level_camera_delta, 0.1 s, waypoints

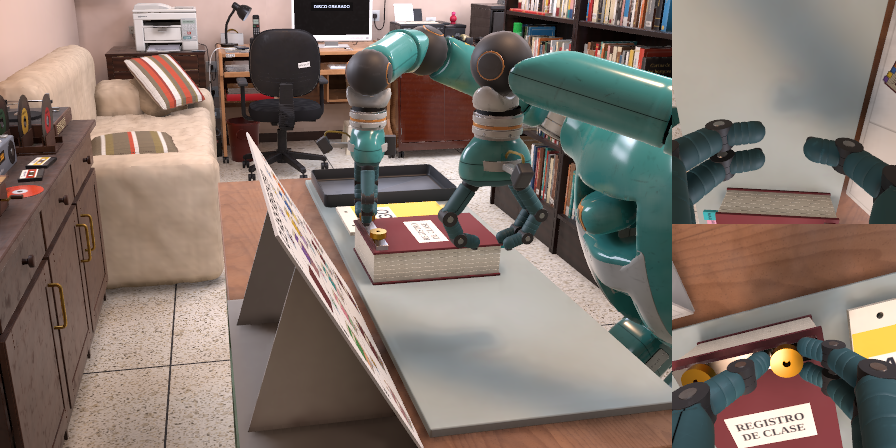R 51 392 1139, 0 100 0, 2 0 100, 22, tips 0 -20 145, 12 19 146, -12 20 146. L 198 341 850, 1 100 0, -98 1 -18, 27, tips 0 23 129, 12 -21 130, -12 -21 130. Base. Camera 488, 0 34 94, 100 0 0

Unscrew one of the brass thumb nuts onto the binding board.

R500501500500499500483t500513495i500489497m500489497 L501500500500501501499t500500500i500499500m500499500 B500500500
